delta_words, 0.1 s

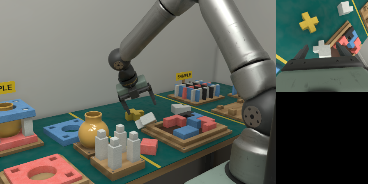R 19 348 1059, 35 86 36, 92 -38 1, 96. Base. Camera 440, 1 27 96, 100 -2 0

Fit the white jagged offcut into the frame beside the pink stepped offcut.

R left 5 down 9 away 8 ccw 3 tipright 5 B500500500
